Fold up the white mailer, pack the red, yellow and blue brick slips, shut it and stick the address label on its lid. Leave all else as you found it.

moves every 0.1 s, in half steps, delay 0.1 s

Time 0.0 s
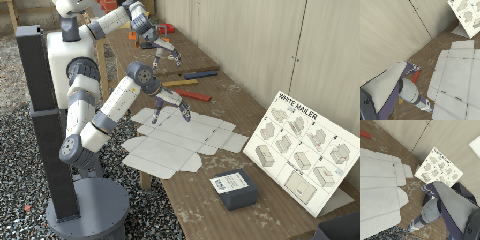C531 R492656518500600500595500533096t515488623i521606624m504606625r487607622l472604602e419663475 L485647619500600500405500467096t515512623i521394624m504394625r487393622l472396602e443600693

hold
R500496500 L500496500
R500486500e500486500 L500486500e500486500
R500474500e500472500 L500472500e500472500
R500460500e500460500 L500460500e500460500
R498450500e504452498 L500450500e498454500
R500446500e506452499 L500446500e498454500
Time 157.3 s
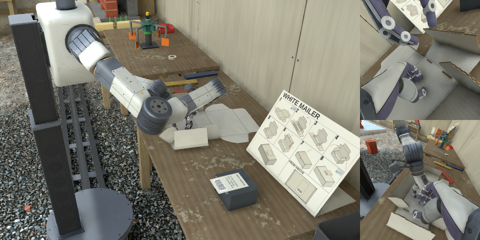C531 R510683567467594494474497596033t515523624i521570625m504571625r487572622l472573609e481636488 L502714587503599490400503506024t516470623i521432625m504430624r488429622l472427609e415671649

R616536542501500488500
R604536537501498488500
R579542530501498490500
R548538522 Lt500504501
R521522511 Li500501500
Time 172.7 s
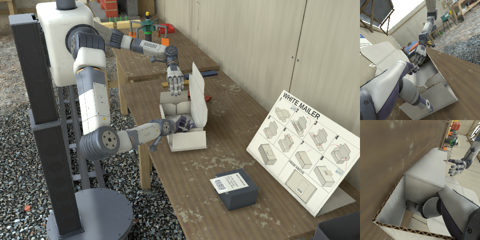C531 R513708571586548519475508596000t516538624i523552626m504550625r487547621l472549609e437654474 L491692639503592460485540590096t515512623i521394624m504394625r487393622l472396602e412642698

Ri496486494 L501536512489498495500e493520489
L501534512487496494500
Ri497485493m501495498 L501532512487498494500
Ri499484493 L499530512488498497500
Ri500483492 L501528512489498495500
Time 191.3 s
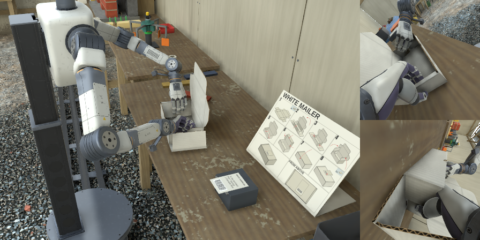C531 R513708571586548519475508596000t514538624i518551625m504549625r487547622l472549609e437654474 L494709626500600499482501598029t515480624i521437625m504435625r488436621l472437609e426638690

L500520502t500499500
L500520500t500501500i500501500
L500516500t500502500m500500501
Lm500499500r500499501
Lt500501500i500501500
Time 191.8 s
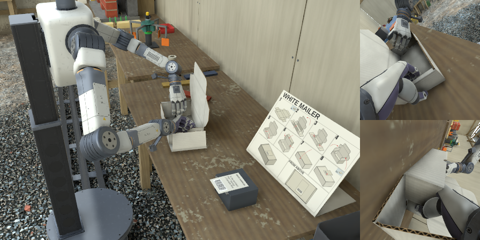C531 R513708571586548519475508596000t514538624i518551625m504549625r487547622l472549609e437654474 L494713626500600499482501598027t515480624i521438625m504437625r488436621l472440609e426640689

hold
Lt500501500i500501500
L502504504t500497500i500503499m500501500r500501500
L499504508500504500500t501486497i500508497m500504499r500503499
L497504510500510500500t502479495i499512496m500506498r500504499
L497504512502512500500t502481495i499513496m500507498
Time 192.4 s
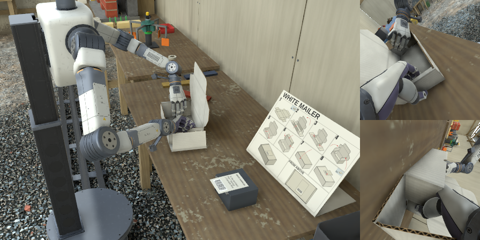C531 R513708571586548519475508596000t514538624i518551625m504549625r487547622l472549609e437654474 L494713626500600498484502599025t515477624i521437625m504436625r488436621l472440609e426640689

L499502512502510500500t501480495i499518495m501510498l501503500
L498502514502510500500t501479494i500519494m501510497r500502499
L498504516502510500500t500479494i500520493m501511496r500502499
Lt499478493i499521493
L500504514502504500500t498477493
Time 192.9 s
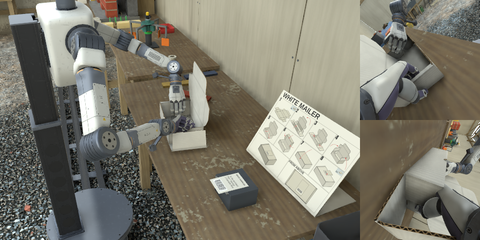C531 R513708571586548518475508596000t514538624i518551625m504550625r487548622l472549609e437655474 L493713628500600498492502600023t518475624i521436626m504437626r488439620l473443609e426640688

Lt498476492i499522492r500501500
L501504512502502500500
Lt498475491i499524491m500512495r500502500
Lt498474491
Lt497473490i499525490m500513495r500502500
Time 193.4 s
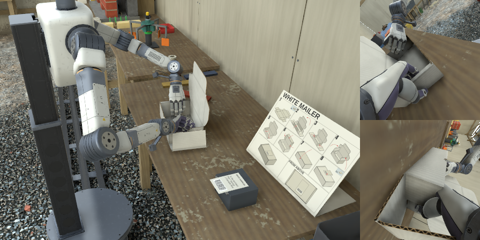C531 R513708571586548518475508597000t514538624i518550625m504550625r487548622l472549609e437655475 L493713628500600498494502600022t518474624i520435626m504437626r487440621l473443609e426640688

hold
Lr501503499
hold
Rt502522491i501485493r501496498
R503510494
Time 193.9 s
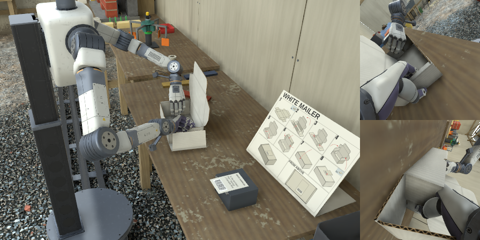C531 R513708571586548518475508597000t514538624i519551625m504550625r487548622l472549609e437655475 L493713629500600498493502600013t516470623i521441625m503442624r488442620l473443609e426640689

Ri500487494 Lt499475491m501508497l500501500
Ri497492497 Lt499475491i499521492m501509497l500505500
hold
Lt500477491i499519493m501508498l500505500
Ri497489495m500497498 Lt500476490i499520492m500509497l500504500
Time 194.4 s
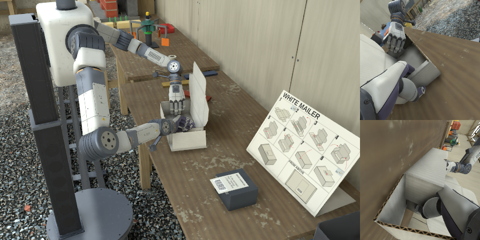C531 R513707571586547518475508597000t515537624i523551626m504549625r487547621l472549609e437655475 L493713630500600499493501600004t515466622i521446624m504447623r488443620l473447609e426640689

hold
Rt502522491i498488494r501497499
Ri499487494 L502502500
hold
Lt501474490i501520491m502508496
Re483510506
Re475516509
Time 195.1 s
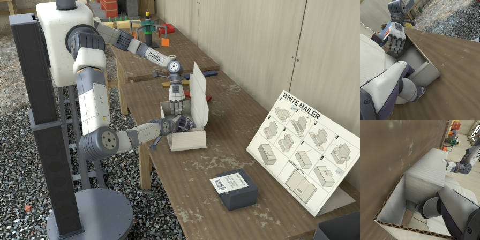C531 R513708571586548518475508597000t515538624i521551625m504550625r487547622l472549609e437655475 L493713629500600499494501600003t514466623i519448625m503449624r488443620l472451609e426640689

Re473518511
Re477516511
Re477516511
R502510500500500500500t501511496i499494497m500498499r500498499
R499510510499500506500t499500500i500499500m500499500r500499500e494514515
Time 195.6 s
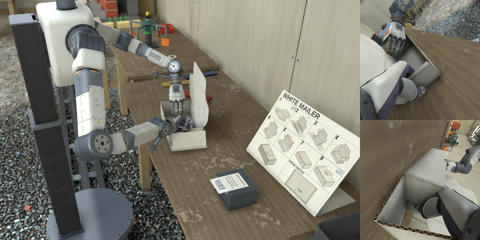C531 R513708571586548518475508597000t515538624i522551625m504550625r487547622l472549609e431659478 L493713629500600499494501600003t514466623i519447626m505448625r488443620l473451609e426640689

R498508518499498512500t500498500i500502500m500502500r500502500l500502500e506512517
R498506520498498514500t500496500i500504500m500505500r500504500l500505500
R500502518499498512500t501491499i500512499m500515500r499516500l500511500
R501500512499500510500t501477499i500528499m500524500r499530501l500522500
R501490506t501463498i500528500m500527500r499531500l501527502
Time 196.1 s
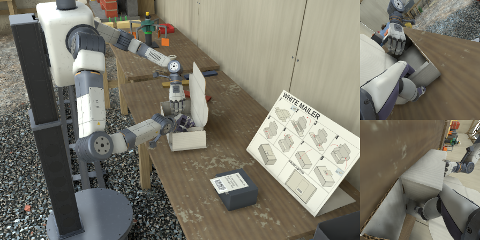C531 R513709574582554518474507596006t514533624i521555625m503553625r487550622l472553609e431663481 L493713629500600499494501600003t514466623i519448626m505449625r488443620l473451609e426640689

R500474502t501463499i500534500m500535500r501532500l500533498
R500454500t500476499i500528499m501527501r502525500l498530492
R500436498t501489499m501522499r502519499l500520492
R503426492t500497499r501511499l501511494
R502424484r500507499e509478477
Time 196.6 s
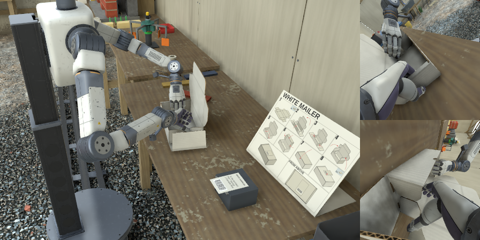C531 R513703575580557517474507596096t515489623i522603625m504599626r487597623l471597606e431662481 L493713629500600499494501600003t514466623i519448626m505448625r488443620l473451609e426640689

R503438478501498506500t499500500l500502499e516470470
R501460478504498515500e526460465 Li500521489
R501476478508496521500e535448460
R501486476509496523500
R501492476509496525500 Li499519490
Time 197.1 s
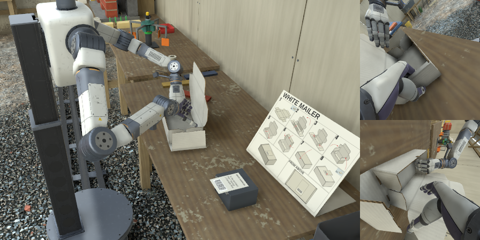C531 R513688571575563520472502596096t515488623i522606624m504606625r488607622l472605602e436653473 L493713629500600499494501600003t515467623i520448625m505449625r488443620l473451609e426640689

R501492476509496525500
R501494476509496525500
R503496476509496525500
R503500476509496525500
R503502478509496523500
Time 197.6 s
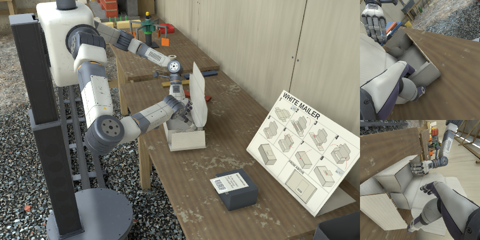C531 R512686565561574527470490595096t515488623i522606624m504606625r488607622l472605602e445639465 L493713629500600499494501600003t515467623i520448625m505449625r488443620l473451609e426640689

R500506480509496523500
R500510482509496525500
R500514482509494525500
R500518484509494525500
R499524488507496525500
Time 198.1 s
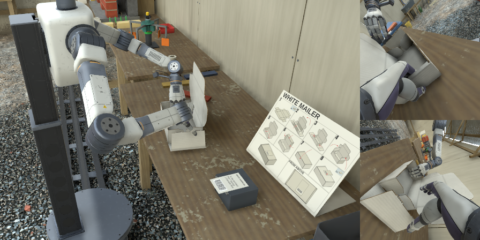C531 R512688560542583537470475592096t515488623i522606624m504606625r488607622l472605602e445639465 L493713629500600499494501600003t515467623i520448625m505449625r488443620l473451609e426640689

R497528490507496525500
R495530489509496525500
R495530489509496525500
R495532489509496525500
R497532490509496525500
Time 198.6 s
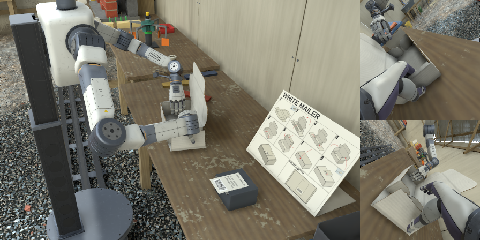C531 R510695558522587545473461588096t515488623i522606624m504606625r488607622l472605602e445645469 L493713629500600499494501600003t515467623i520448625m505449625r488443620l473451609e426640689

R497532490509496525500
R497530490507496523500
R497530488507494523500
R500528486507496525500
R501524488507496523500 Lt502474489m500508495
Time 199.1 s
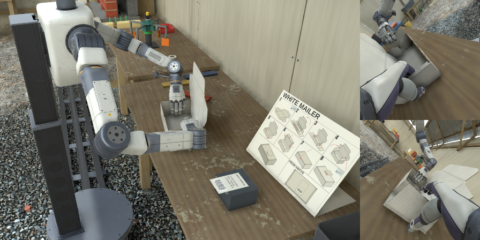C531 R508702555502586552479450584096t515488623i522606624m504606625r488607622l472605602e447651475 L493713629500600499494501600003t515467623i520448625m505449625r488443620l473451609e426640689

R501518490506496519500
R501512494505498513500
hold
hold
hold
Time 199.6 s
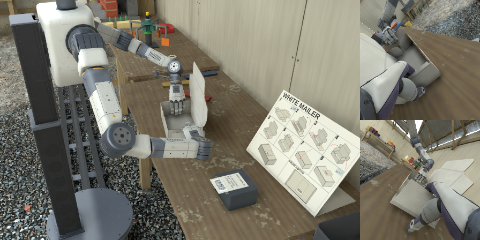C531 R508706553490582556485443581096t515488623i522606624m504606625r488607622l472605602e450654479 L493713629500600499494501600003t515467623i520448625m504449624r488443620l473451609e426640689

R494502513
R491500527
R488494535498502500500e498498498
R490484531496502500500
R493474525496502500500
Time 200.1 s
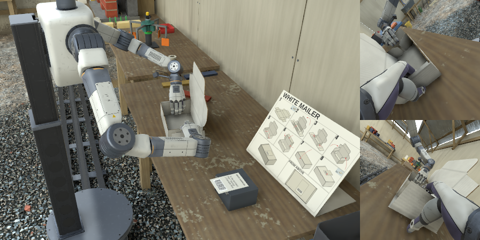C531 R507706557490583555485444581096t515488623i522606624m504606625r488607622l472605602e450655479 L493713629500600499494501600003t515467623i520448625m504449624r488443620l473451609e426640689

R495466524496500498500
R495464526
R494466530500500500500
R494472534504500500500t500504501
R494474536506500501500t501505502
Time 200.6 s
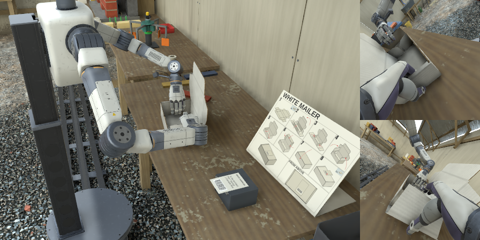C531 R505699563491584553485446583096t515484622i522606624m504606625r488607622l472605602e451652477 L493713629500600499494501600003t515467623i520448625m504449624r488443620l473451609e426640689

R494478537510500503500t501507502
R493480539512500503500t501507502
R491484541514500504500t500506502
R491488539512500501500t500505502
R495494526
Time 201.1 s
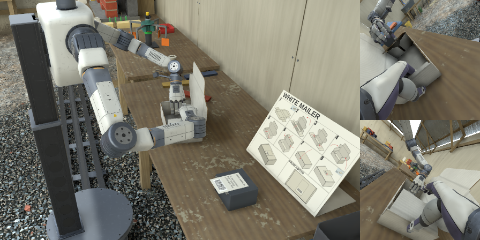C531 R504693572490581558486441580096t515488623i522606624m504606625r488607622l472605602e451655480 L493713629500600499494501600003t515467623i520448625m504449624r488443620l473451609e426640689

hold
hold
Rt500503501
hold
R500502498i499489501m500487501r500488500l501491505
R501506494502500500500t500502500
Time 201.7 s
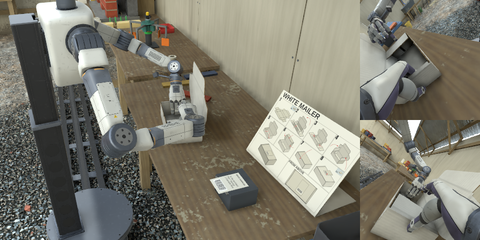C531 R503692576489579561486438577096t515489623i522605624m504606625r488606622l472604602e451656481 L493713629500600499494501600003t515467623i520448625m504449624r488443620l473451609e426640689

R501508492t500501500i500487500m500488500r500489500l500491504
R501508492i500489500m500489500r500489500l500491503
R501504494502500500500i500489500m500488500r500489500l500492502
R501504494t500513503i500499501m500501500r500496500l500497501
R500504496t500513503i500503500
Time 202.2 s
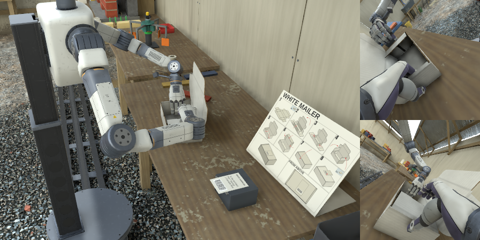C531 R503693574489578562486437577081t515489623i521584626m504585626r488586622l472589609e450656481 L493713629500600499494501600003t515467623i520448625m504449624r488443620l473451609e426640689

R500504496502500500500t500515502i500499500m500502500r500498500l500497501
R500504496e500498496
R501504494504500502500t500507500
R503504494l500499500
R503504494t500505500i500499500m500498500r500499500l500498500
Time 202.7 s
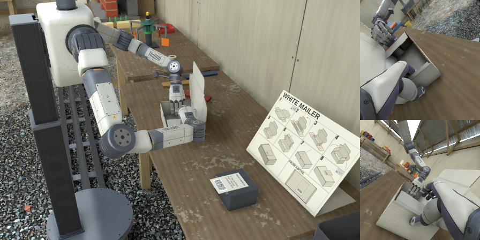C531 R503694573489577563487436576068t515503625i521584626m504588626r488584622l472586610e450656481 L493713629500600499494501600003t515467623i520448625m504449624r488443620l473451609e426640689

R500504496r500498500
R500506496496500498500t500504500i500498500l500498500
R500506498492500497500t500504500m500498500r500498500
R500506498490500499500t500504500i500498500r500498500l500498500
R500508502486500498500t500505500i500498500m500497500r500497500l500498500
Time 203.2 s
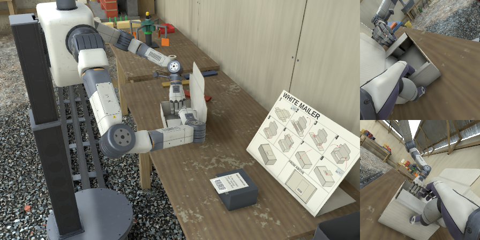C531 R504695572489578562486438577063t515506625i521582626m504585626r488582622l472583610e450656481 L493713629500600499494501600003t515467623i520448625m504449624r488443620l473451609e426640689

R499508506478500495500i500497499m500497499l500498500
R499510510472500495500t500505499r500497500l500498500
R499510510470500494500t500505500i500497500m500497500r500497500l500497500
R499512510468500494500t500506499i500497500m500497500r500496500l500496500 Lt501475490i499520490m500507496
R499514510466500494500t500502499i500503500m500501500r500505500l500505500
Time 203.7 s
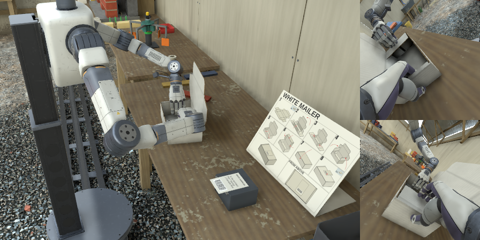C531 R503698572492588546485453587055t515510625i521579625m504581625r488578622l472580610e454652478 L493713629500600499494501600003t515467623i520448625m504449624r488443620l473451610e426640689

R499516510466500494500t500501500
R497516512466500494500 Lm501506497
R499514510469500492500
R499514506474500495500t500502500
R500514504478500495500
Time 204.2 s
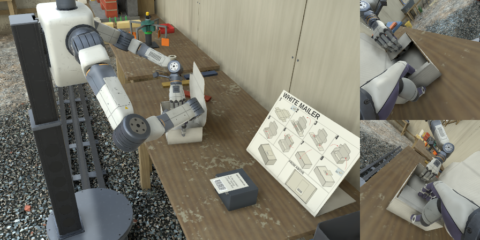C531 R503702574496598519483481597057t515510625i521581625m504582625r488582622l472584610e462647479 L493713629500600499494501600003t515467623i521448625m503449624r488443620l473451610e426640689

R500516504480500496500t500503500m499499501
R500514504484500496500e515498510
hold
hold
Rt500503500
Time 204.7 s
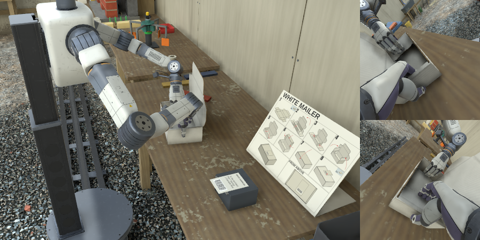C531 R503704574500600505483495598056t515511624i521581625m504582626r488582622l472584610e466646482 L493713629500600499494501600003t515467623i521448625m503449624r488443620l473451610e426640689

hold
hold
R500512496496500500500t500501500i500495501r500495500l500496500
R501522490492502499500l500491500
R501524490t500499500i500499500r500495500
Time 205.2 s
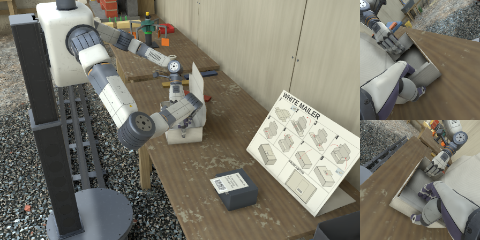C531 R503706573500600503483497598054t515511624i521580626m503582626r488580622l472582610e466646482 L493713629500600499494501600003t515467623i521448625m503449624r488443620l473451610e426640689

R501520492496500500500t500508499i500498499m501497499r500497500l500498499
R501518492
R501518492t500508500i500496500m500497500r500497500l501500500
R501518494t500505500i500496500m500497500r500496500l500497500
R500518498t500504500i500495500m500496500r500499499l500496500
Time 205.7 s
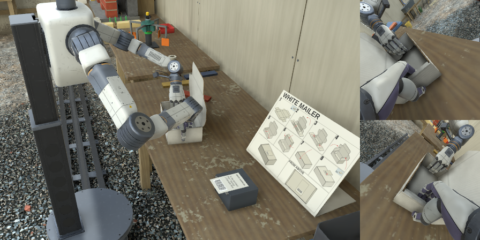C531 R503710571500600501483499599043t515520624i521577625m504578625r488575622l473577609e465647482 L493713629500600499494501600003t515467623i521448625m503449624r488443620l473451610e426640689

R500518500t500504500i500495500m500496500r500498499l500496500
R500518500t500504500m500496500l500497500
Rt500506499i500495500m500497500r499500500l500497500
Rt500508498i500495499m500496499l500497500
Rt501510498i500494499m500496499r500500501l500497500
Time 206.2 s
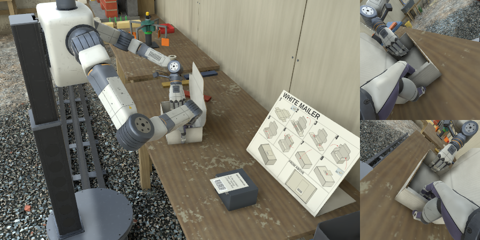C531 R503713571500600501483499599035t515523624i521572625m504573625r487573621l472571609e465649483 L493713629500600499494501600003t515467623i521448625m503449624r488443620l473451610e426640689

Rt501510498r500499500
Rt501511498i500495499m500497500
Rt500507499i500497500m500499500r500499500l500499500
Rt500504499i500499500
Rt500502500i500501500m500501500
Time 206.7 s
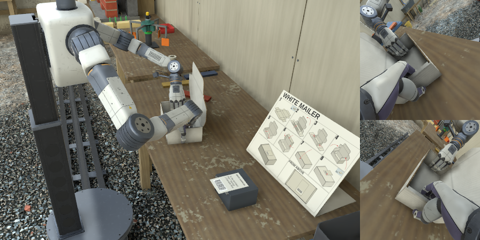C531 R503713571500600500483500599030t515524624i521569625m504570625r487572621l472568609e465648483 L493713629500600499494501600003t515467623i521448625m503449624r488443620l473451610e426640689

R500500500502498500500t501512498i500496499m500498500r500498500
R500500496502492500500t502517496i500492498m500497499
R501500492500490500500t502519495i500491498m500495499r500497500l500499500
R501500494500490500500t501518495i500490498m500494499l500498500
R501500494500490500500t501518495i500488498r500497499
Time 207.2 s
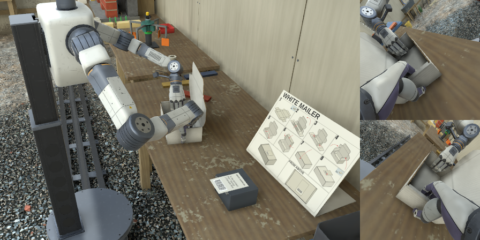C531 R503713570500600501478499598027t516528623i521569625m504569625r487569622l472567609e465648483 L493713629500600499494501600003t515467623i521448625m503449624r488443620l473451610e426640689

R501500492500490500500t500519494i500487497m500493498r500497499
R501500492500492500500t500520494i500485497m500492498l500498500
R501500492498494500500t499520494i500484496
R501500494498496500500t499520493i499483495m501492497r500499500
Rt499521493i499482495m501491497
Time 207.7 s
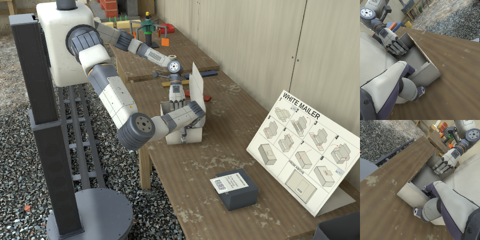C531 R503713569500600502472499596024t517530624i521570626m503568625r487566621l472565609e465648483 L493713629500600499494501600003t515466623i521448625m503448624r488443620l472451610e426640689

Rt499522492r500498500 Lt501476491i498521490m501508496l500501499
Rt499523492i500481495
Rt499524490i500480494m501491496r500498500
hold
Rt499526489i500479493m500490496r501497500
hold
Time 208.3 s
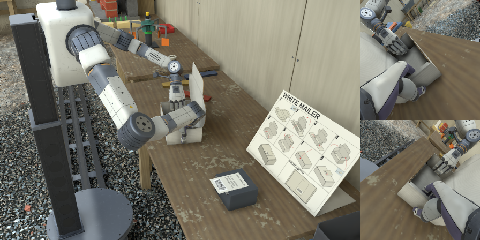C531 R503713569500600502472498596023t517530623i520569625m504568625r487565621l472564609e466648483 L493713629500600499494501600003t515467623i522448626m503448625r488443620l472451609e427640689

hold
Rr500496499
R502502498500498500500
R502500496504498502500
R503498494510500503500
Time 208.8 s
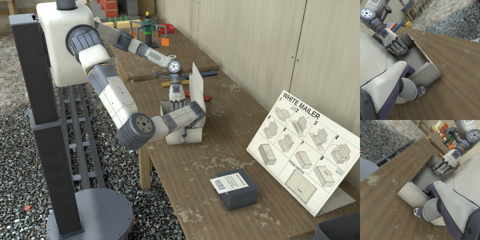C531 R503713569500600502471498596022t517531623i520569625m503567625r488564621l472564609e466648483 L493713629500600499494501600003t515467623i522448626m503449625r488443620l472451609e427640689

R503498492514500504500t498526490
R503498492514500504500
R501498494513500506500t498525490i500479493m501489497r500497499l500497500
R503498494513500506500
R502500498510500503500t499521491i500480493m501491497r500497499
